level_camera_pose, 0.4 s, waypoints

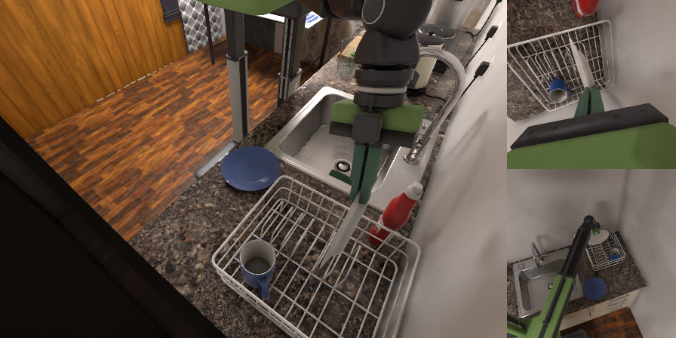R 172 335 237, 1 91 -41, 79 -26 -55, 3. Camera 1558, 0 76 65, 100 1 0
R543584309501591459579474445003

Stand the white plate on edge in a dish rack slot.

R543596309501592460579475444000
